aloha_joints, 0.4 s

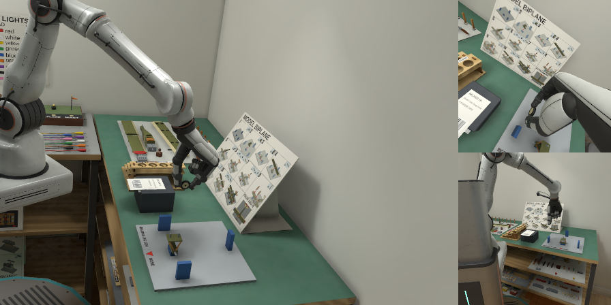R joints 68 12 108 14 53 -70, 337 -451 162, -14 16 -98, 87 -44 -19, 13, tips 22 43 176, 22 89 178, 9 64 89, -15 61 80, -31 60 72. Torso joints 485. Base. Camera -599 -1291 793, 74 56 -38, 64 -75 16
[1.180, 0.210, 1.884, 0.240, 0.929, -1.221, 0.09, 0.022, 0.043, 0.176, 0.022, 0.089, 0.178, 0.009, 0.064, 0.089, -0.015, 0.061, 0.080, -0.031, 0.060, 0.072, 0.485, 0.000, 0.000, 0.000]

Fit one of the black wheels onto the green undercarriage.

[1.383, 0.259, 1.841, 0.381, 0.933, -1.507, 0.00, 0.022, 0.057, 0.173, 0.024, 0.075, 0.174, 0.009, 0.064, 0.089, -0.014, 0.061, 0.079, -0.031, 0.060, 0.072, 0.485, 0.000, 0.000, 0.000]
